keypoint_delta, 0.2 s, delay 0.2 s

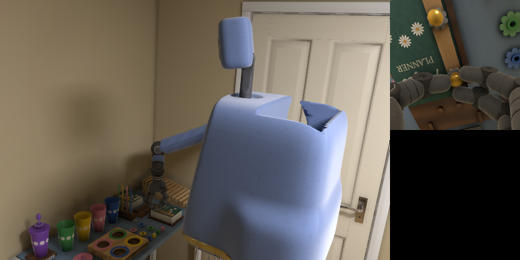R -169 967 1805, 0 100 -1, -77 0 -64, 5, tips 0 -17 159, 15 15 160, -15 8 159. Base. Camera 1034, 2 26 97, 100 -6 0

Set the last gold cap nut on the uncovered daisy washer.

R501501501500500483499500520t500503499i500498500m500500500 B500500500
